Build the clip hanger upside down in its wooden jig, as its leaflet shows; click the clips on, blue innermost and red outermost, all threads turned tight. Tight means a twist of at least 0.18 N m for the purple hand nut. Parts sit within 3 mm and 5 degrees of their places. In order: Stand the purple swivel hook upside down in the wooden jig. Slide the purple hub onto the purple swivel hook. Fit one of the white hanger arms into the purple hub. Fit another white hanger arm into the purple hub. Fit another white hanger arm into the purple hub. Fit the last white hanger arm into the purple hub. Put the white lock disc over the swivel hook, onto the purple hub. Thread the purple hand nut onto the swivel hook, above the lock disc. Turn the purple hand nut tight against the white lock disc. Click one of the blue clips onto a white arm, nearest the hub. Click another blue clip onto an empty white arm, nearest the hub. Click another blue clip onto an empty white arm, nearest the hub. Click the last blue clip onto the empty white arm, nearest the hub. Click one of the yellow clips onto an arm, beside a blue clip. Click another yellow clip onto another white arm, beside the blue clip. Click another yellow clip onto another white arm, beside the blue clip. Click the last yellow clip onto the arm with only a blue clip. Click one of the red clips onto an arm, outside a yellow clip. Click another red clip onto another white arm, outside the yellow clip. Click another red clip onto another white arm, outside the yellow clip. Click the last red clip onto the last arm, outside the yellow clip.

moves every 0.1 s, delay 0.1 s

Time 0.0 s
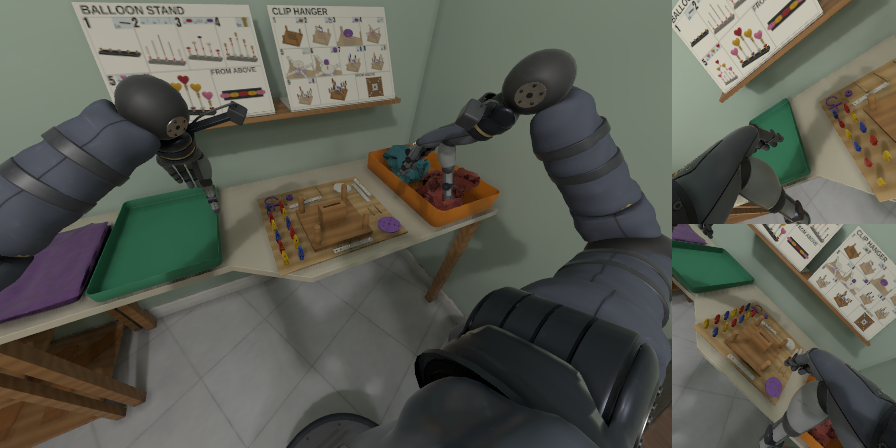C543 R548568353500600500444500583096t515488623i521606624m504606625r487607622l472604602e614572304 L431573347500600500556500417096t515512623i521394624m504394625r487393622l472396602e401553265 E466543

hold
E510502
E536507
E569513
E596518
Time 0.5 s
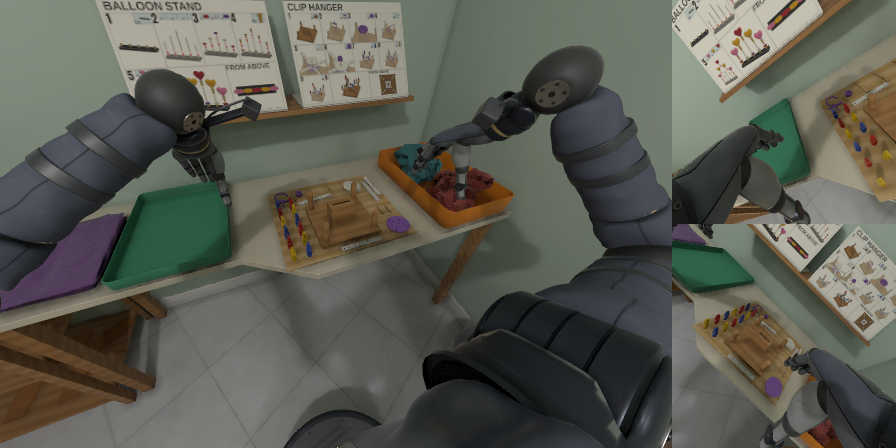C544 R557568349500600500451500587096t515488623i521606624m504606625r487607622l472604602e620572295 L441573353500600500550500413096t515512623i521394624m504394625r487393622l472396602e404553273 E471544

E606519
E596517
E567512
hold
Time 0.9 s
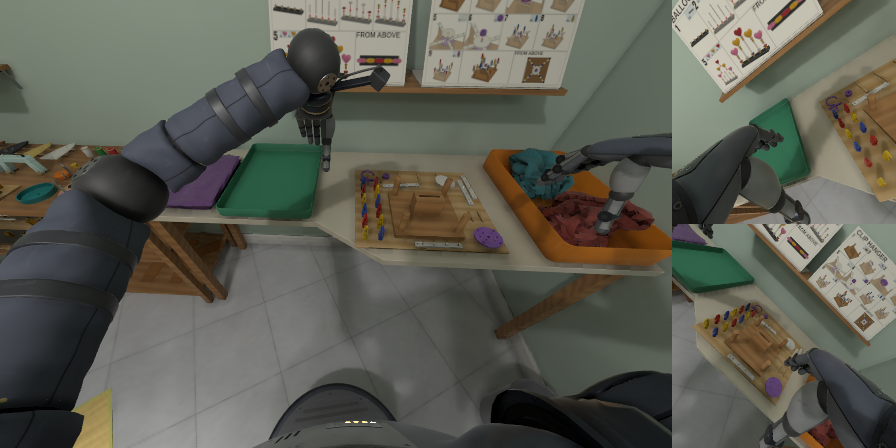C548 R603566315500600500491500600096t515488623i521606624m504606625r487607622l472604602e637570240 L498571367500600500509500400096t515512623i521394624m504394625r487393622l472396602e432551309 E495548

hold
hold
hold
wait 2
L488500492500502500500e482500498
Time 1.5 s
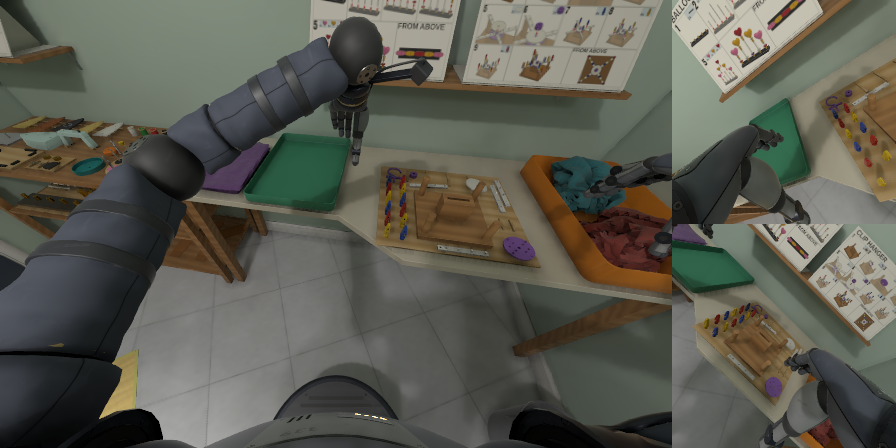C549 R610565306500600500499500600096t515488623i521606624m504606625r487607622l472604602e638569229 L509571367500600500501500400096t515512623i521394624m504394625r487393622l472396602e439551315 E500549

L474501484500505500500e464497496
L461502477500508500500e451500492
L454502473500509500500e447507488
L452503471499509500500e444512483
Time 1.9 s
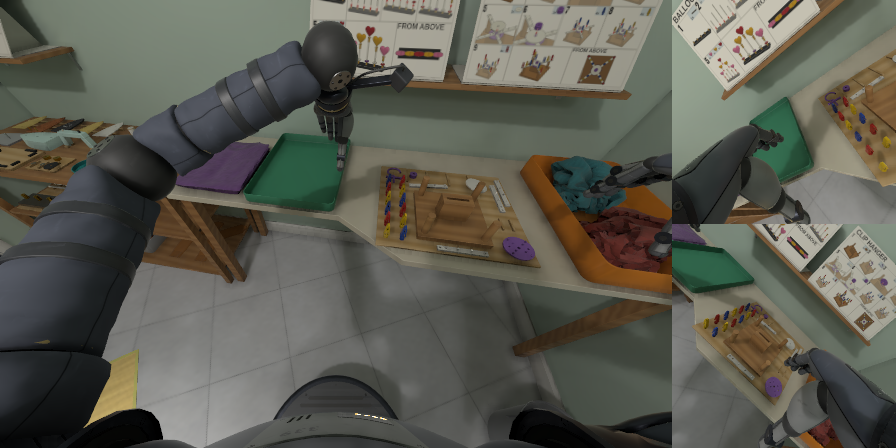C549 R610566307500600500499500600096t515488623i521606624m504606625r487607622l472604602e637570229 L500571361500600501494501400096t515512623i521394624m504394625r487393622l472396602e425551313 E500549

L452502470499510500500e445508478
L452502470499510500500e446508474
L452502470499510500500
L452502470499510500500
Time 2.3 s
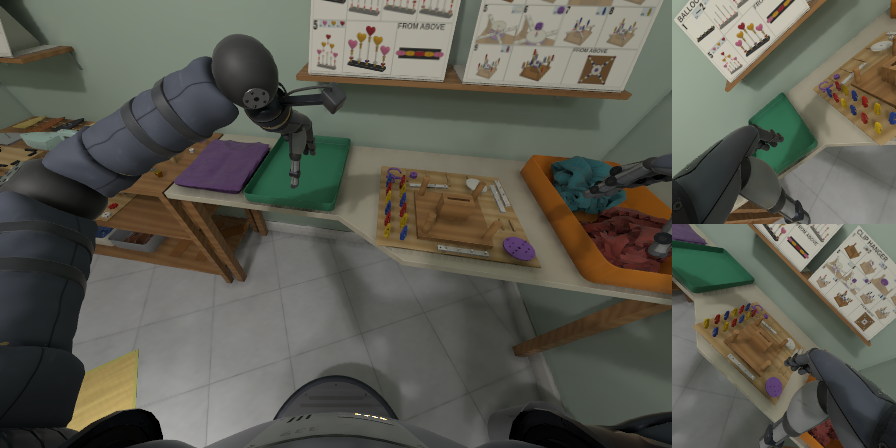C549 R610566306500600500499500600096t515488623i521606624m504606625r487607622l472604602e638570229 L479572348500600501480501402096t515512623i521394624m504394625r487393622l472396602e401555303 E500549

L451502470499510500500
L452502470499510500500
L452502471499510500500
L452502471500510500500
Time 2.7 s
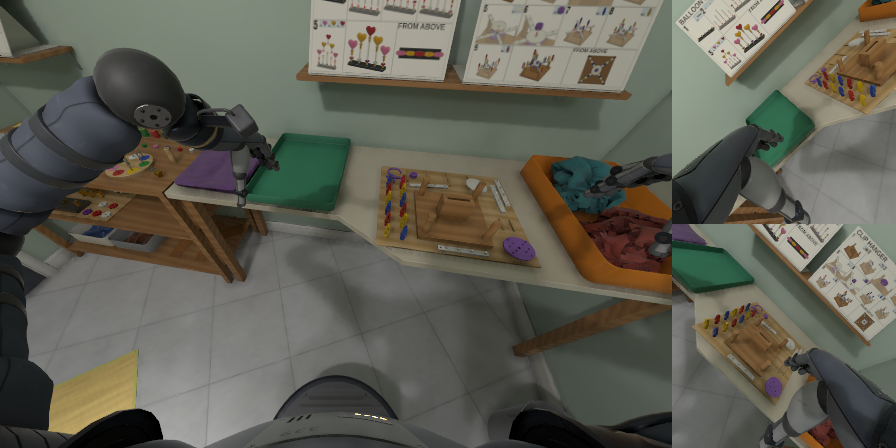C549 R610565306500600500499500600096t515488623i521606624m504606625r487607622l472604602e638569229 L461573336500600500467501405096t515512623i521394624m504394625r487393622l472396602e381559285 E500549

L453502471500509500500
L460501475499508500500
L469501481499506500500
L484500491
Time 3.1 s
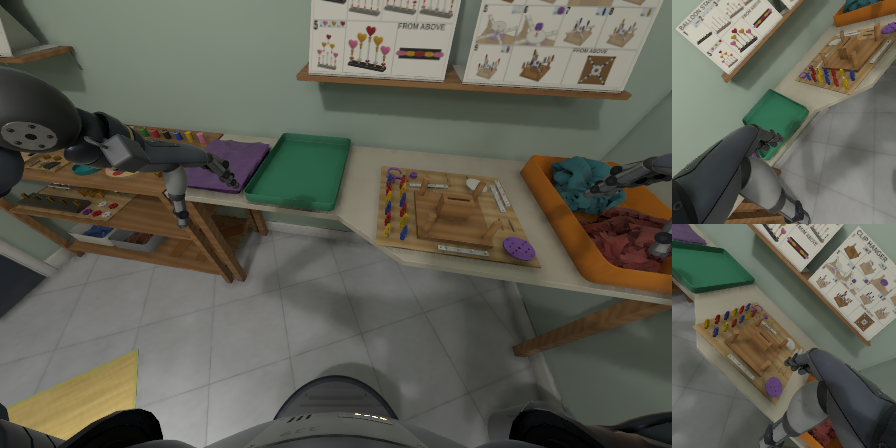C549 R610565307500600500499500600096t515488623i521606624m504606625r487607622l472604602e638570229 L439574322500600500453501412096t515512623i521394624m504394625r487393622l472396602e366558260 E500549

L495500498
hold
hold
L500500500500501500500
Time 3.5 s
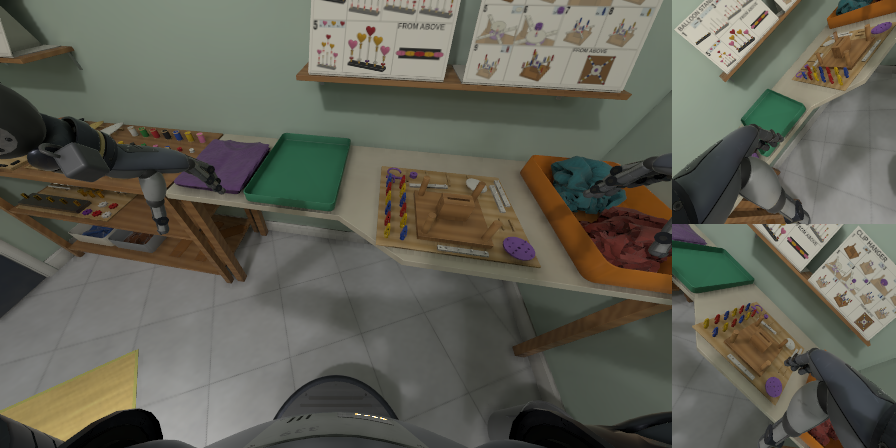C549 R610566306500600500499500600096t515488623i521606624m504606625r487607622l472604602e638569229 L434574320500600500451500413096t515512623i521394624m504394625r487393622l472396602e364557253 E500549

B500500496
B500500489
B500500481
B500500474
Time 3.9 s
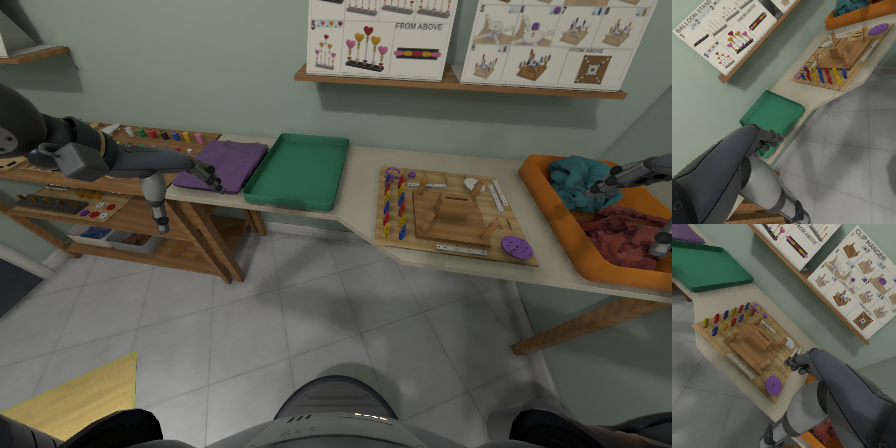C549 R610565306500600500499500600096t515488623i521606624m504606625r487607622l472604602e638569229 L435574320500600500450500413096t515512623i521394624m504394625r487393622l472396602e364557253 E500549

R501500499 L501500500 B500500466
B500500459
L501500500 B500500453
B500500447
